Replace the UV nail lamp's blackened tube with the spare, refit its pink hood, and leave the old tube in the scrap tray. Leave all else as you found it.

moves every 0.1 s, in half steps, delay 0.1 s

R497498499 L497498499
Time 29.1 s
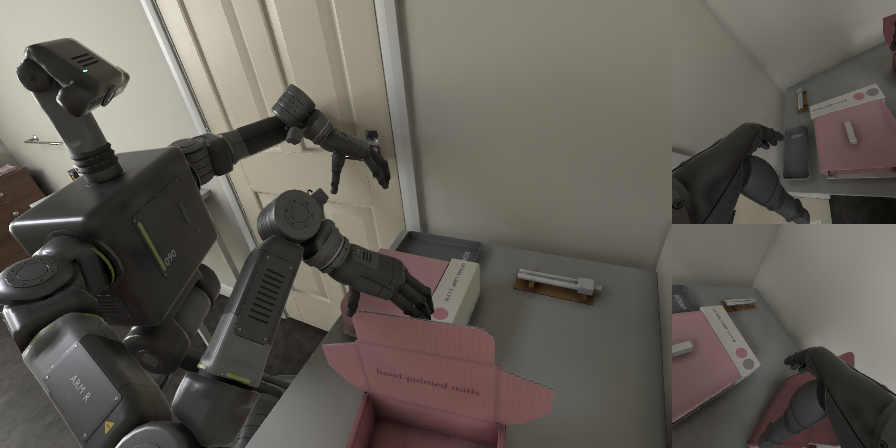C532 R496609353500600500599500486096t515488623i521606624m504606625r487607622l472604602e436590291 L492595434500600500401500514096t515512623i521394624m504394625r487393622l472396602e453574510

R497492499e499482496 L497492499
R497478499e495452489 L497478499e502502492
R497458499e492420484 L497458499e501494487
R497442499e491406487 L496444498e502488482
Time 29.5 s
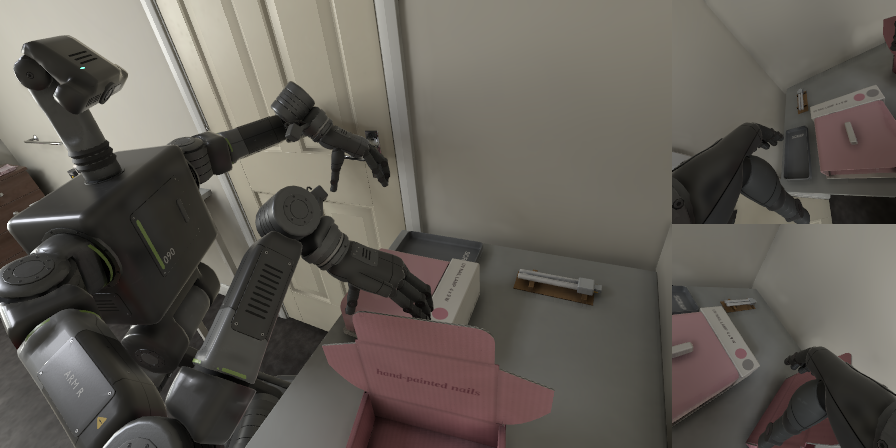C532 R496607353500600500599500486096t515488623i521606624m504606625r487607622l472604602e436587291 L492592434500600500401500514096t515512623i521394624m504394625r487393622l472396602e453573510

R497436499e492404491 L497436499e502476482
R499438498e491414494 L497440499e502472484
R499446498e492424496 L500446500e498470487
R500452500e492430496 L499452498e499472488
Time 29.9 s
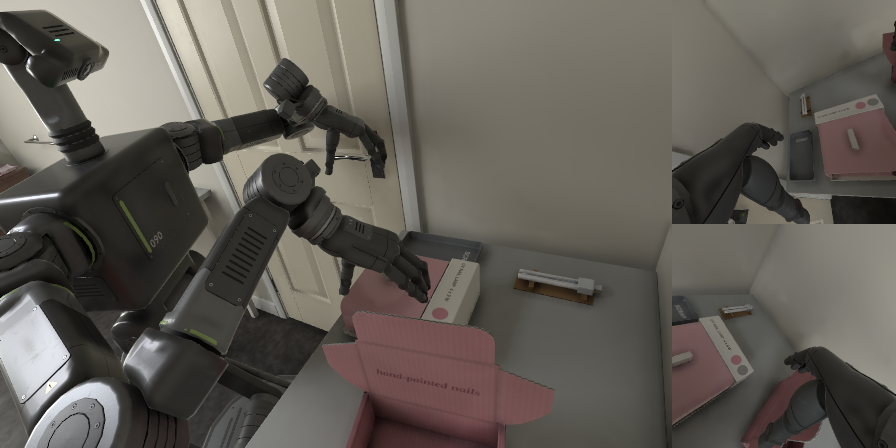C532 R496595353500600500599500486096t515488623i521606624m504606625r487607622l472604602e435569289 L492581434500600500401500514096t515512623i521394624m504394625r487393622l472396602e453570507

R497460499e492436496 L499458498e497478488
R497474499e492448496 L497474499e498490489
R497488499e495470496 Le497502492
L497498499
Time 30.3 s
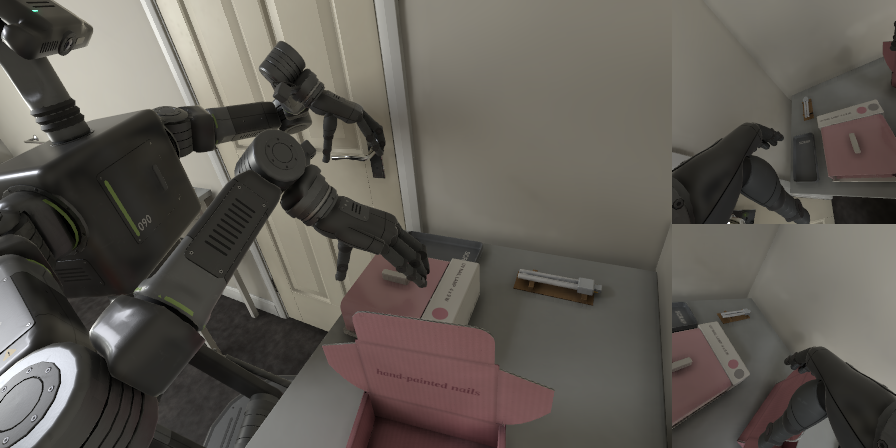C532 R496589353500600500599500486096t515488623i521606624m504606625r487607622l472604602e433557288 L492575434500600500401500514096t515512623i521394624m504394625r487393622l472396602e453565504

hold
hold
L498494497
L506488487499506498500
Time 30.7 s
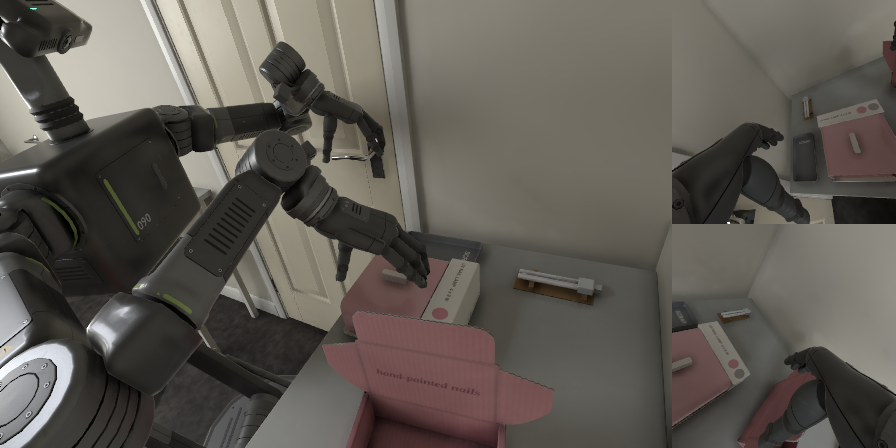C532 R496589353500600500599500486096t515488623i521606624m504606625r487607622l472604602e433556288 L492575434500600500401500514096t515512623i521394624m504394625r487393622l472396602e453566504

L517478467497514495500e514482488
L529462442493526490500e523466480
L540446419490534485500e530450473
L546428400489542481500e536438464
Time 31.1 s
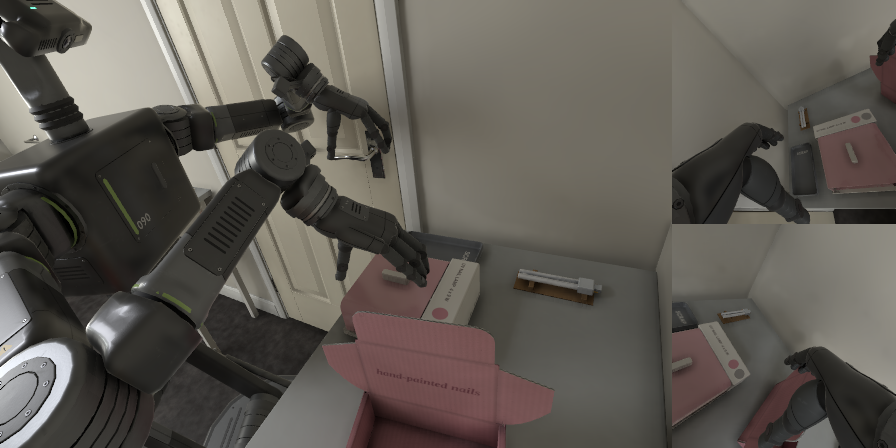C532 R496589353500600500599500486096t515488623i521606624m504606625r487607622l472604602e433556288 L496570427503600497403504524096t515512623i521394624m504394625r487393622l472396602e455563502

L550412390491544475500e538422456
L547400387490546471500e532412457
L544394389492544467500e526408456
L540390397493540464500e517404457
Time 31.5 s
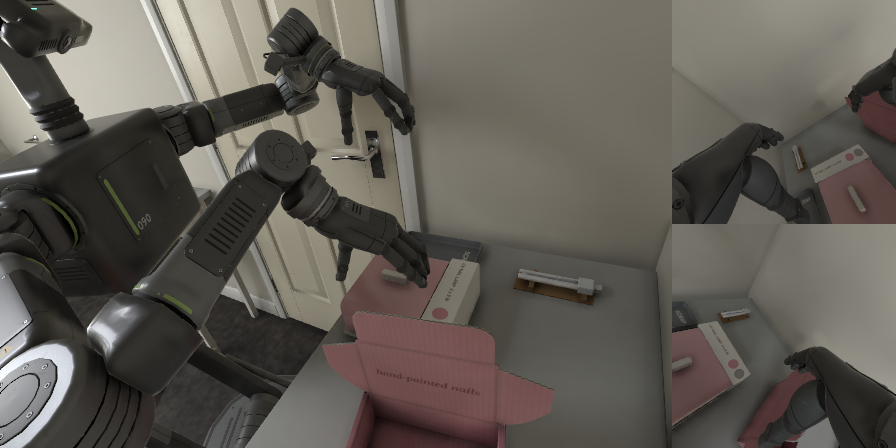C532 R496589353500600500599500486096t515488623i521606624m504606625r487607622l472604602e433555288 L507552403519597487418523553096t515512623i521394624m504394625r487393622l472396602e463545492

L532396411494534466500e511414459
L525404428493528468500e504424466
L519424449495520474500e499442477
L511448469497512481500e499464484
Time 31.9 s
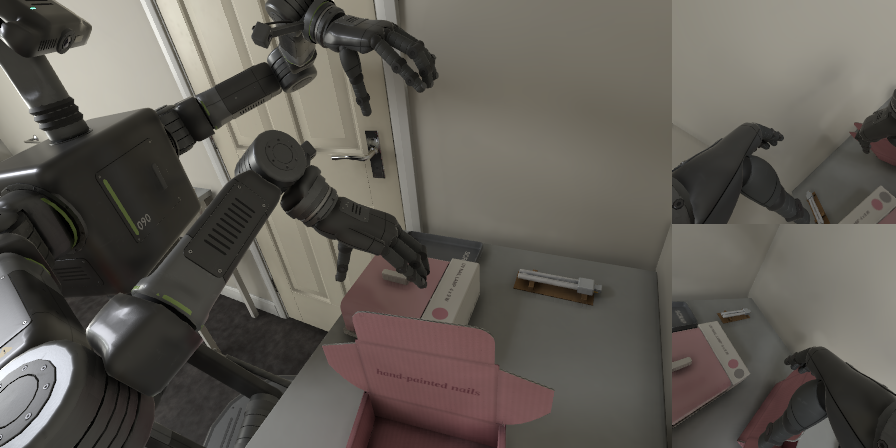C532 R496589352500600500599500486096t515488623i521606624m504606625r487607622l472604602e433556288 L513536390533592480434537565096t515512623i521394624m504394625r487393622l472396602e464533486

L506472487e498482494
L499490496e499494498
hold
hold
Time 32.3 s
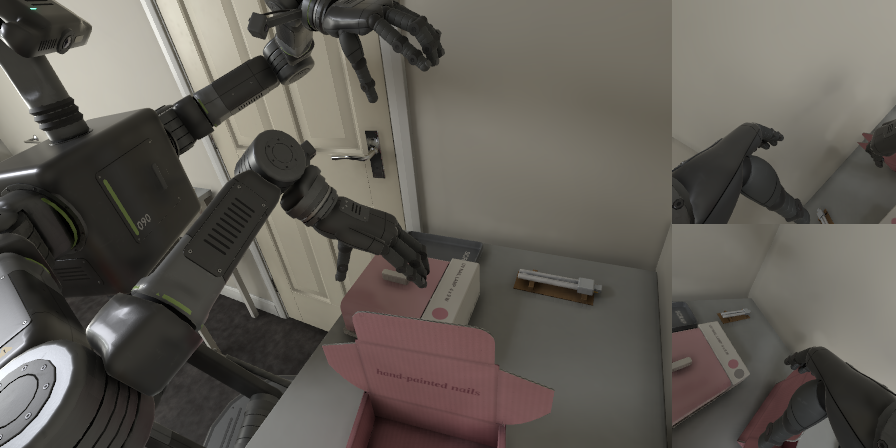C532 R496589353500600500599500486096t515488623i521606624m504606625r487607622l472604602e433556288 L515531387538590478439542567096t515512623i521394624m504394625r487393622l472396602e464528484

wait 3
L497496502
L494496502
hold
hold
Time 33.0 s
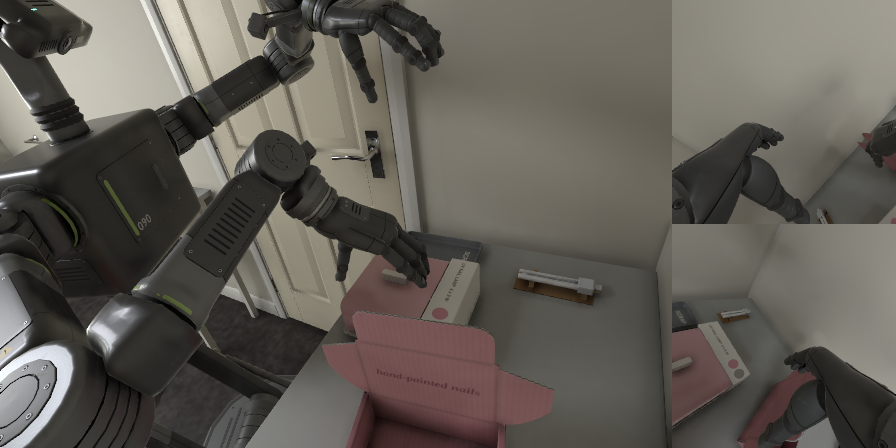C532 R496589352500600500599500486096t515488623i521606624m504606625r487607622l472604602e433556288 L514531387538590478439542567096t515512623i521394624m504394625r487393622l472396602e464528485

hold
L498498501
hold
B501501500
B502503500
B503504499
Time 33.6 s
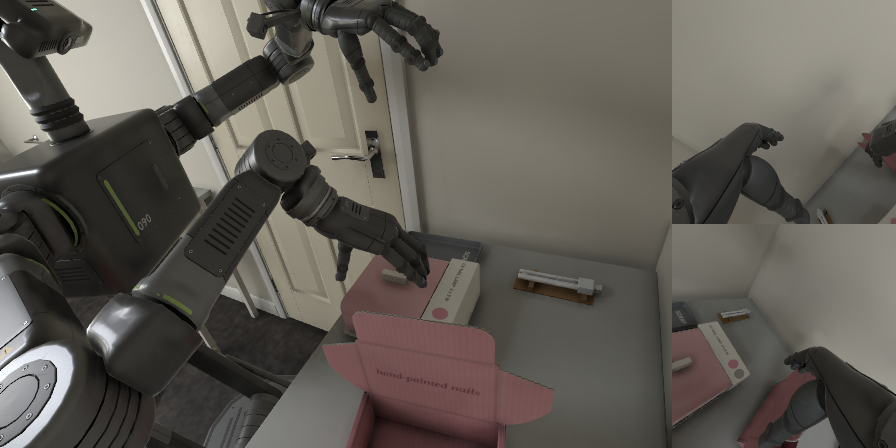C532 R496589353500600500599500486096t515488623i521606624m504606625r487607622l472604602e433556288 L514531387538590478439542567096t515512623i521394624m504394625r487393622l472396602e464528485

B504504499
B505505499
B505506500
B505506499
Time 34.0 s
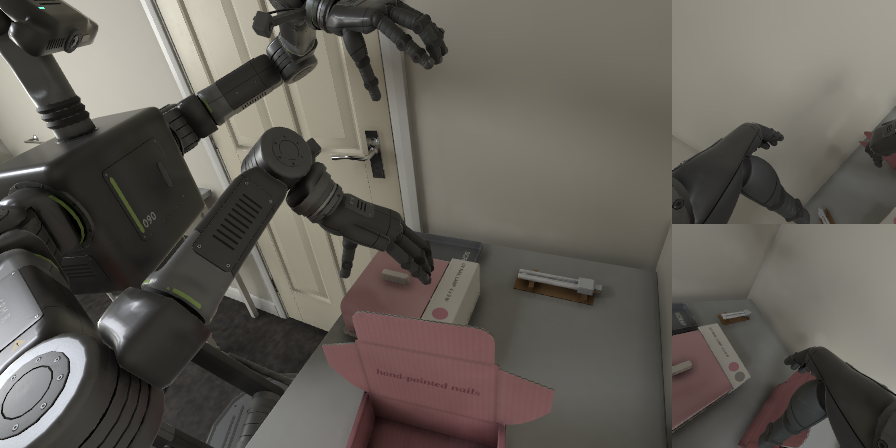C532 R498589354500600500599500486096t515488623i521606624m504606625r487607622l472604602e435556289 L516531388538590478439542567096t515512623i521394624m504394625r487393622l472396602e466528486

B506507499
B506507499
B507508499
B507508499
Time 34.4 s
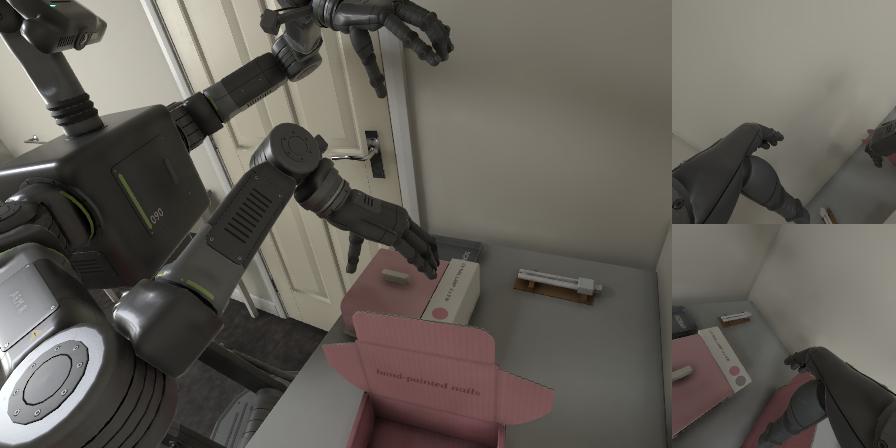C532 R501589356500600500599500485096t515488623i521606624m504606625r487607622l472604602e437556292 L519531390538590478439542567096t515512623i521394624m504394625r487393622l472396602e469528488

B508509499
B507509499
B507509499
B507508499
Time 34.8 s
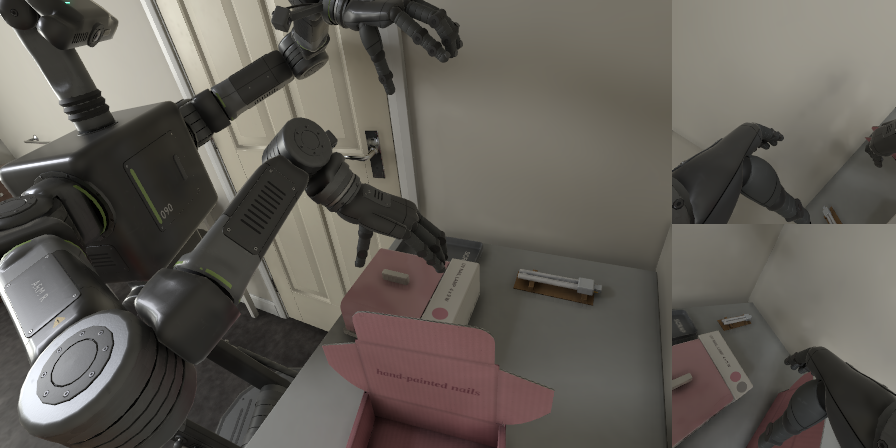C532 R504589359500600500599500485096t515488623i521606624m504606625r487607622l472604602e441556294 L523531393538590478439542568096t515512623i521394624m504394625r487393622l472396602e473528491

B507508499
B507508498
B507508498
B506507499
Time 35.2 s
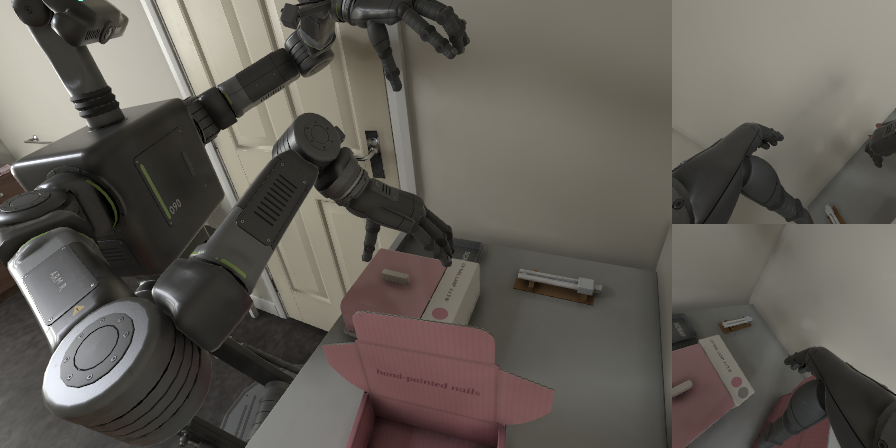C532 R507589361500600500599500485096t515488623i521606624m504606625r487607622l472604602e443556297 L526531395538590478440542568096t515512623i521394624m504394625r487393622l472396602e476528494

B506506500
B505506500
B505505499
B504505499
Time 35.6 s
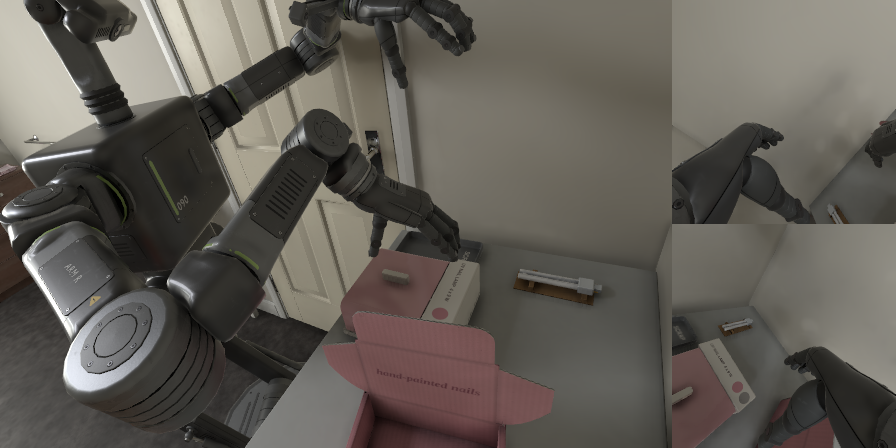C532 R510589363500600500599500485096t515488623i521606624m504606625r487607622l472604602e446556299 L528531397538590478440542568096t515512623i521394624m504394625r487393622l472396602e479528496

B503504499
B502503500
hold
hold
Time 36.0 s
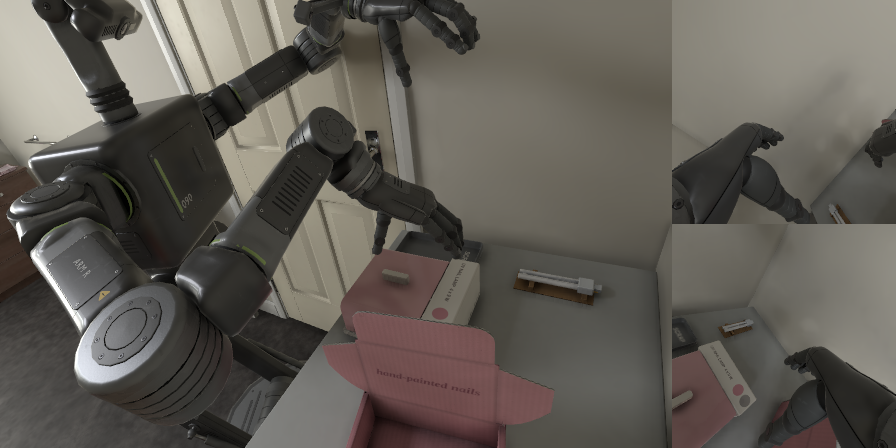C532 R511589365500600500599500484096t515488623i521606624m504606625r487607622l472604602e447556301 L530531399538590478440542568096t515512623i521394624m504394625r487393622l472396602e481528497

hold
hold
hold
hold
hold
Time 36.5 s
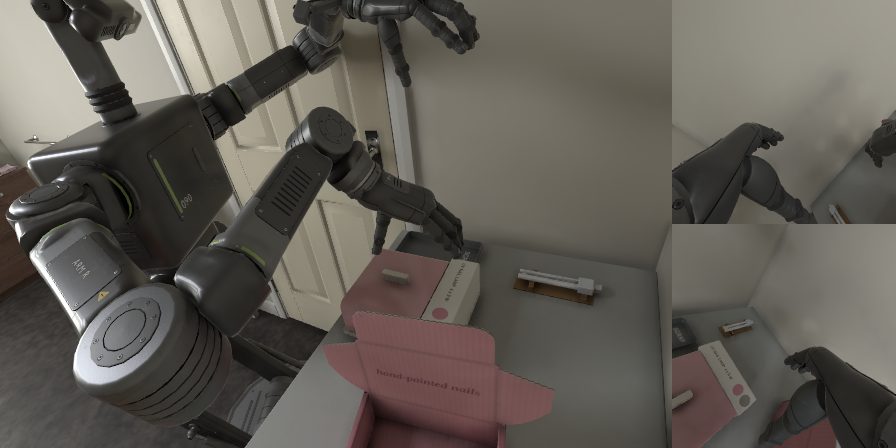C532 R511589364500600500599500484096t515488623i521606624m504606625r487607622l472604602e447556301 L530531398538590478440542568096t515512623i521394624m504394625r487393622l472396602e481528497

hold
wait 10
Le504508495
Le515538483
L497498499e523564470
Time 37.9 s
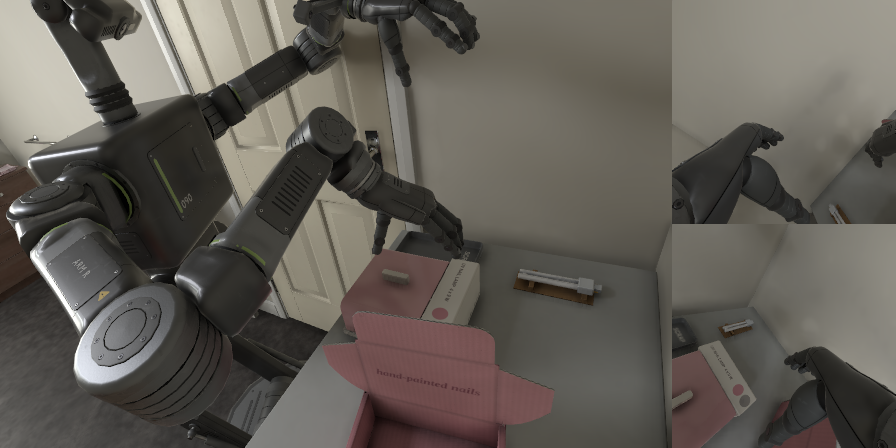C532 R511589364500600500599500484096t515488623i521606624m504606625r487607622l472604602e447556301 L530531398538590478440542568096t515512623i521394624m504394625r487393622l472396602e481528497

Le527580458
Le523580451
Le520582443
Le516578437
